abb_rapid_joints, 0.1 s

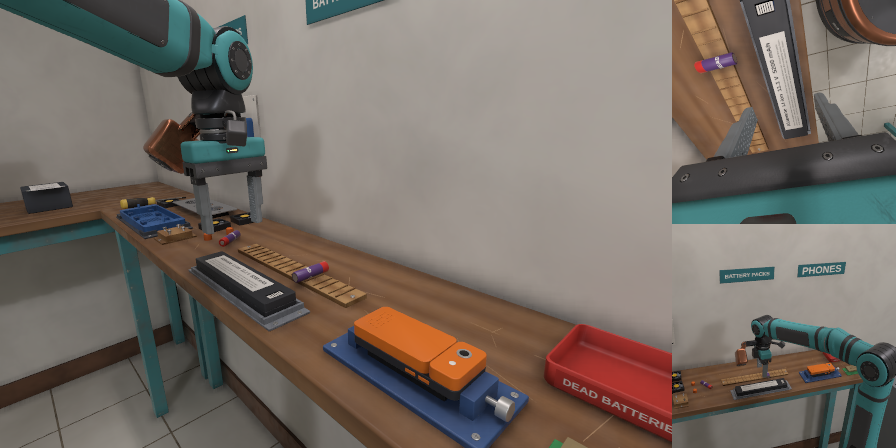R joints -36 -6 110 0 76 -65, 485 311 118, 0 0 -100, -98 -19 0, 70. Camera 343 -256 271, 48 83 -28, 86 -51 -4
MoveAbsJ [-36.3,-6.1,110.5,-0.1,75.7,-64.5], vmax, fine, tool0;
g_MoveTo 70.1;

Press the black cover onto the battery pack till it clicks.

Stop;
